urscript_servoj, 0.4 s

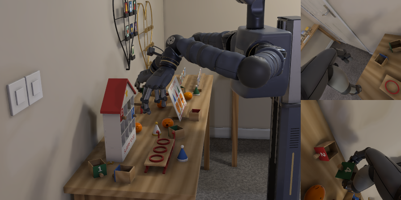R joints 75 73 -90 117 32 -84 49, 490 -446 118, -12 -55 -83, 99 -15 -4, 45, tips 15 16 124, 23 76 125, 6 76 125, -10 41 57, -21 40 52. L joints 100 65 -87 119 63 -103 93, 501 339 269, 0 0 -100, -70 -71 0, 72, tips 15 -3 124, 24 -90 125, 7 -90 125, -10 -40 66, -21 -39 59. Torso joints 642. Base. Camera 593 1575 667, -6 -96 -29, -100 7 -4
servoj([1.3144, 1.2824, -1.5788, 2.0497, 0.5640, -1.4618, 0.8482]) # right
rq_move(135) # right
set_thumb([0.015, 0.016, 0.124]) # right
set_index([0.023, 0.076, 0.125]) # right
set_middle([0.006, 0.076, 0.125]) # right
set_ring([-0.010, 0.041, 0.057]) # right
set_little([-0.021, 0.040, 0.052]) # right
servoj([1.7485, 1.1315, -1.5101, 2.0764, 1.0931, -1.8018, 1.6197]) # left
rq_move(65) # left
set_thumb([0.015, -0.003, 0.124]) # left
set_index([0.024, -0.090, 0.125]) # left
set_middle([0.007, -0.090, 0.125]) # left
set_ring([-0.010, -0.040, 0.066]) # left
set_little([-0.021, -0.039, 0.059]) # left
set_torso([0.642])
set_base([0.000, 0.000, 0.0000])

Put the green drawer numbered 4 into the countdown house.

servoj([1.4251, 1.1728, -1.5814, 2.2042, 0.6831, -1.5451, 0.7594]) # right
rq_move(173) # right
set_thumb([0.016, 0.033, 0.121]) # right
set_index([0.022, 0.067, 0.124]) # right
set_middle([0.006, 0.067, 0.123]) # right
set_ring([-0.011, 0.042, 0.056]) # right
servoj([1.7501, 1.1308, -1.5091, 2.0750, 1.0945, -1.8028, 1.6182]) # left
set_little([-0.021, -0.040, 0.060]) # left
set_torso([0.641])
set_base([0.000, 0.000, 0.0004])
